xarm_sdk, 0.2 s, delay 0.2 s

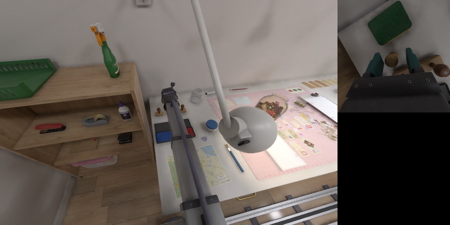R 87 841 55, 15 52 -84, 96 -28 0, 56. Base. Camera -31 247 618, 12 65 -75, 98 -19 0
arm.set_servo_cartesian([87.4, 840.8, 54.9, -180.0, -32.5, 74.0])
arm.set_gripper_position(505)
base.move(0.0, 0.0, 0.0)

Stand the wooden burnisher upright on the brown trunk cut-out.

arm.set_servo_cartesian([87.6, 842.1, 52.1, -180.2, -30.5, 74.1])
base.move(0.2, 0.0, 0.0)
